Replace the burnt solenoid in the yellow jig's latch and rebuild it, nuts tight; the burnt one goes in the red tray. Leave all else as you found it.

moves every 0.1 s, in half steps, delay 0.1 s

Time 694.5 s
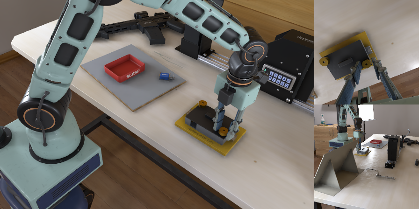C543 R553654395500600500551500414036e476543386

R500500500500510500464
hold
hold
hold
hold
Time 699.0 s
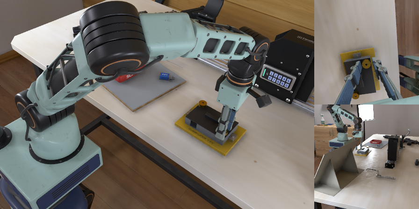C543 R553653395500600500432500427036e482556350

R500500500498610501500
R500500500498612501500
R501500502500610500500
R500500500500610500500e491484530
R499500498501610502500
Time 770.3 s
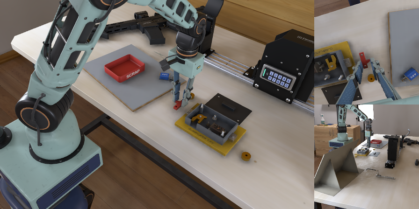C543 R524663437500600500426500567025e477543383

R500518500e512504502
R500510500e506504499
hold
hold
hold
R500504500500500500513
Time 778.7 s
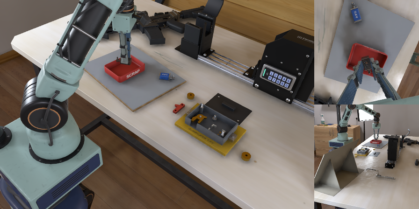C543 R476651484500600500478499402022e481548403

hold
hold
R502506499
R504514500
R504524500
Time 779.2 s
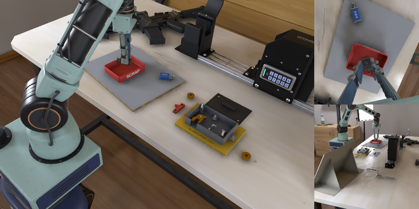C543 R477652484500600499478499402022e481548403

R500532500
R500532500502500499500
R500526500
R500518500
R500510500
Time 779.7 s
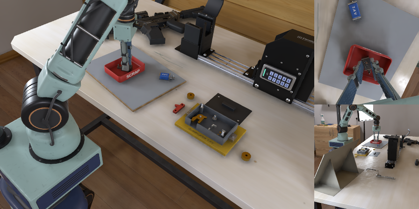C543 R477660484500600500478500402022e483550406

hold
hold
R500502500500502500513
hold
hold
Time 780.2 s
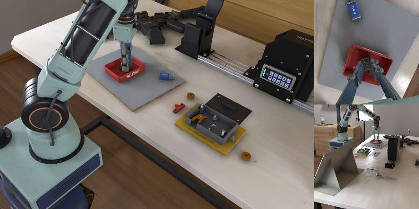C543 R477661484501600500477500403032e483550406

hold
R500496500
R500490500
R500478500500498500510e501498491
R500464500
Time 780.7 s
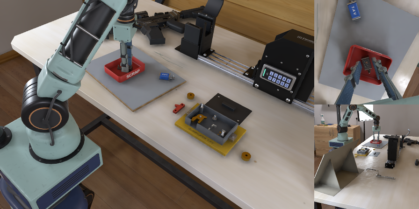C543 R477658484500600500478500402036e483550405

R507460497
R517462495
R537474489
R562486482
R583498476
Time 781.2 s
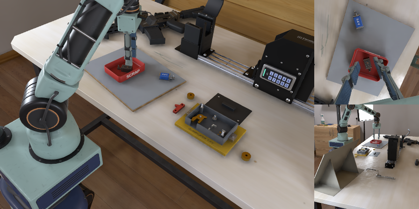C543 R485650481500600500478500402046e483548400

R599504473
R600514470
R590522472
R569524479e533524486
R545516487
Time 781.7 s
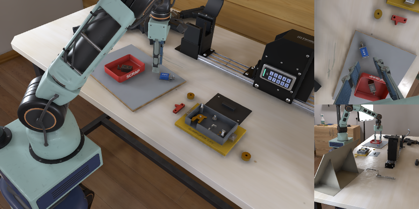C543 R509654474500600500478500402046e492554394

R524508494
R508504499
hold
hold
hold
hold
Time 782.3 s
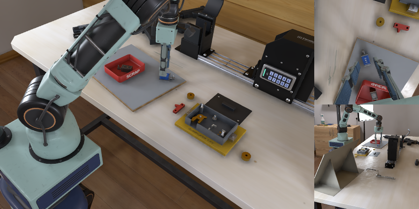C543 R512655473500600500478500402046e493555393

R502502499
R504508500
R504516500500498500500
R503522501
R502522499
R500520500
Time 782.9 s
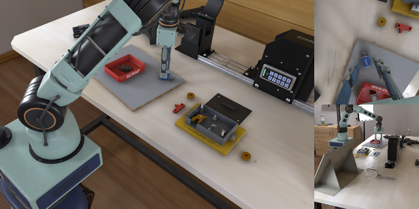C543 R513659473500600500479500402046e495557394

R500514500
R500506500
R500502500
R500500500500500500460
R500500500500500500460
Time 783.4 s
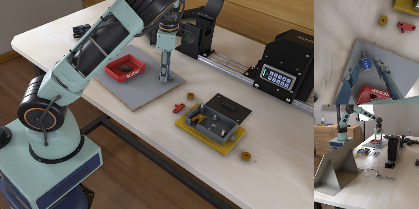C543 R513661473500600500479500402046e495557395

R500500500500500500460
R500500500500500500464
hold
hold
hold
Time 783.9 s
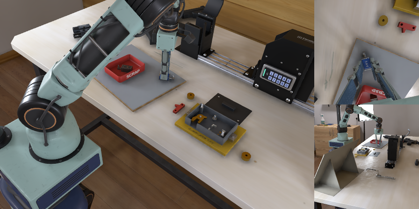C543 R513661473500600500479500402023e495557395

hold
R500494500500502500500
R503486497500510500500
R507472486500534500500
R515462474500560500500
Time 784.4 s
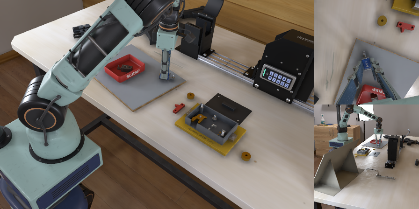C543 R513659473500600500472500404022e493555394

R523450458500582500500
R529444446499596503500e447460473
R536444432499604503500e444462472
R542454426498604501500e444464476
R542468421498606501500e449470483
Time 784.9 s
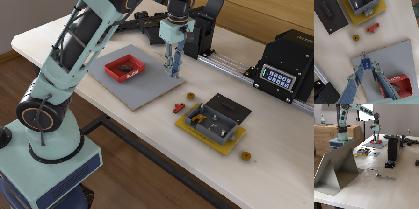C543 R521645458500600501409500458022e478544387

R542482421498604501500e460480489
R542492421498602501500e470486491
R542498421498604501500e478490494
R543500423498604501500e485494496
R544500420498604501500e491496493
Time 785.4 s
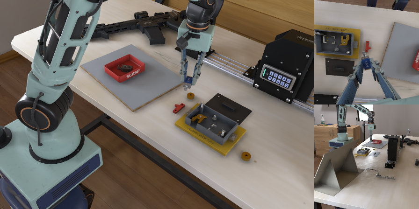C543 R533642436500600501416499554022e470540384

R544500420497604499500e495498493
R544500420497604499500
R541500424498604501500
R540500424498604501500
R535502435498602501500
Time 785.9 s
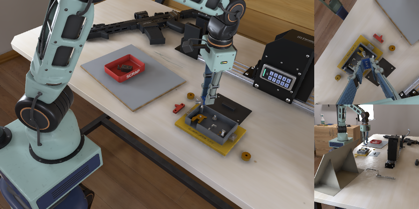C543 R544642415500600500500500600022e470540382

R528504449498598501500
R521514463497578499500
R512528477499554498500e513506495
R506538489499530498500
R500540496
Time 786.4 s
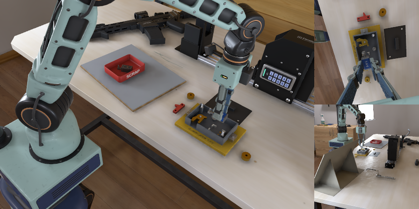C543 R550646404500600500566500575022e474542381

R500534500
R498528501500500500500
R500520500
R500510500
R500504500
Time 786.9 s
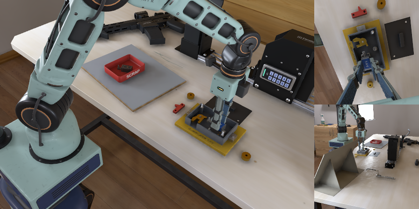C543 R550654403500600500567500574022e476543381

hold
hold
hold
R501502502
R501506502
R501512502
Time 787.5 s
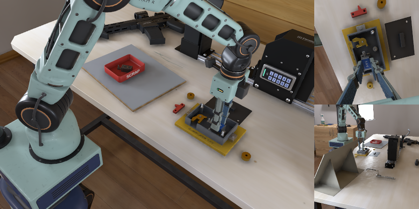C543 R550655403500600500567500574022e477543381

R500516500
R500516500
R500512500
R500508500
R500506500
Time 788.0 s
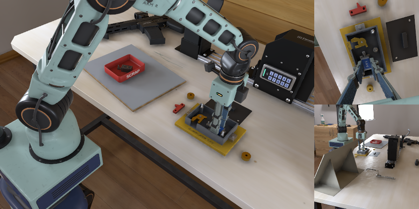C543 R551659404500600500567500574022e478544381

hold
hold
R500504500501500502510
R500504500501500502508
hold
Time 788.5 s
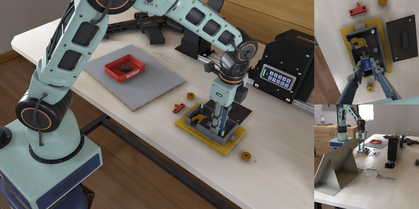C543 R550659404500600500567500574028e478544382

hold
R499498498
R499490498
R499478498
R500464500
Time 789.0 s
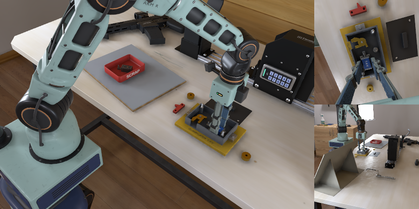C543 R550657403500600500567500574031e478544382

R499456503500498500513
R497452503500494500500
R492456512500480500500
R479468526500456500500
R465482545500432500500
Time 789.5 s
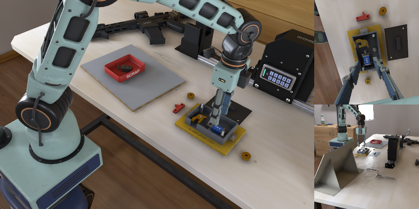C543 R548645406500600500553500585044e471541382

R449494563500414500500e477490501
R439502576500404500500
R434506580500402500500
R435516582503402501500
R440532573501404502500
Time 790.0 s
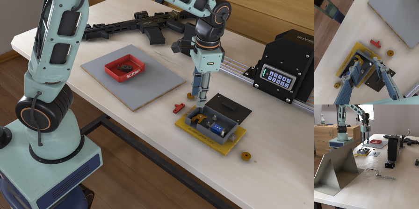C543 R532646427500600500468500595044e465538385

R453542557501416502500
R467544540503438501500
R482542523502462499500
R493534509
R499524503e519508494
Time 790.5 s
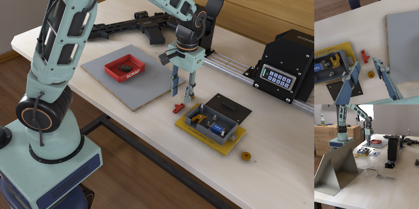C543 R524658437500600500426501567044e470540387

R502516499501500502500
R500510500
hold
hold
hold
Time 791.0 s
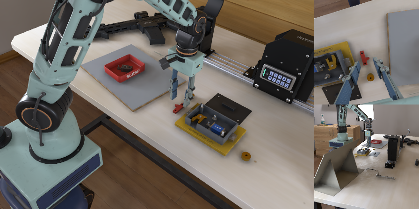C543 R524660437500600500426500567044e473541386

R502506499
R502512499499498498500
R500520500
R498524501
R500520500
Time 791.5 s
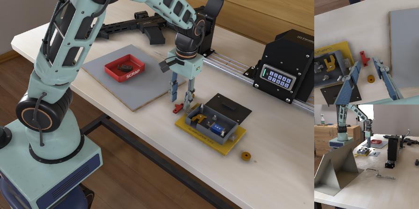C543 R524663437500600500425500566044e474542386

R500512500
R500506500
hold
hold
R500500500500500500460
R500500500500500500460
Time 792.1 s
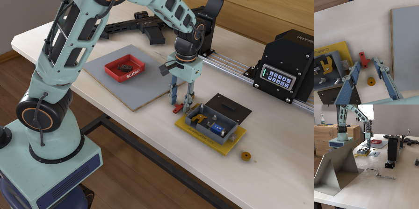C543 R525666437500600500425500566043e476543387

R500500500500500500460
R500500500500500500468
hold
hold
hold
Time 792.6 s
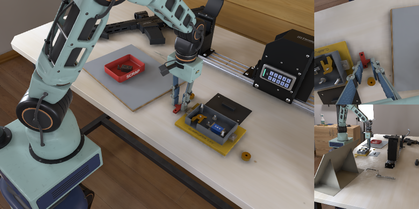C543 R525666437500600500425501566025e476543387

hold
R500492500
R500484500
R500470500
R502456499
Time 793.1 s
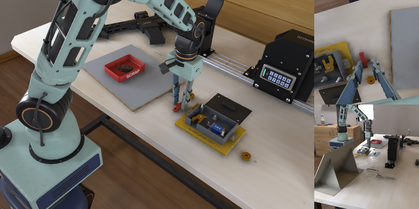C543 R525662437500600500425501566025e474542386

R507444495
R514440487
R531448471501500502500
R549460457
R568474441
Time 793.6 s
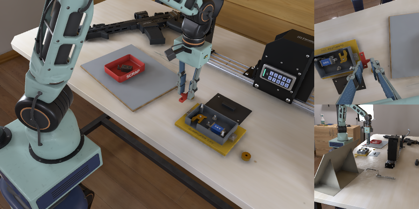C543 R531648431500600500425500566025e468539384

R578488432500502500500e533516471
R570498440e536518472
R554504453e528516479
R536514472
R519524483
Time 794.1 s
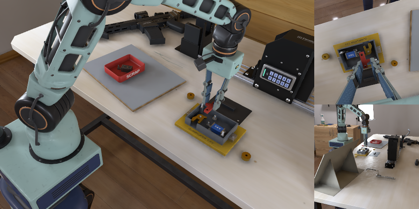C543 R547648416499600500426499567025e477544377

R508528494
R502528499
R498522501
R498512501
hold
